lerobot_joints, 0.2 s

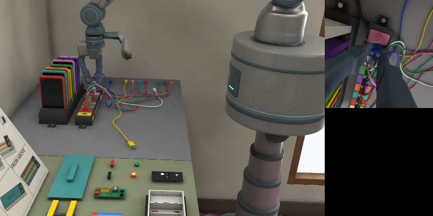R joints 11 62 84 -6 34 -96, 639 -136 71, -1 -6 -100, -100 0 1, 22. Torso joints 325. Base. Camera 444 1160 539, -4 -91 -40, -100 2 4
{"j1.pos": 11.3, "j2.pos": 61.6, "j3.pos": 84.1, "j4.pos": -5.9, "j5.pos": 34.3, "j6.pos": -96.4, "grip.pos": 24, "t1.pos": 325.0, "forward.pos": 0.0, "left.pos": 0.0, "turn_left.pos": 0.0}

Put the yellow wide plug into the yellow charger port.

{"j1.pos": 10.3, "j2.pos": 57.9, "j3.pos": 85.7, "j4.pos": -6.6, "j5.pos": 37.5, "j6.pos": -89.7, "grip.pos": 24, "t1.pos": 325.1, "forward.pos": 0.0, "left.pos": 0.0, "turn_left.pos": 0.0}
